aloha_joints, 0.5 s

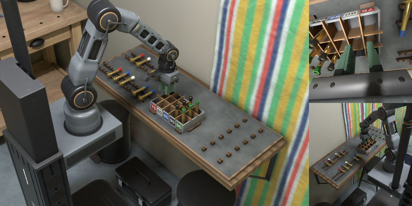R joints 15 17 120 -1 44 -13, 424 -100 136, -2 -1 -100, 1 100 -1, 26. Torso joints 541. Base. Camera -535 -1077 1216, 51 56 -65, 74 -67 1
[0.262, 0.290, 2.098, -0.020, 0.771, -0.234, 0.28, 0.541, 0.000, 0.000, 0.000]

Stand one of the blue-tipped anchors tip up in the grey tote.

[-0.024, 0.403, 2.075, -0.006, 0.670, 0.044, 0.32, 0.541, 0.000, 0.000, 0.000]
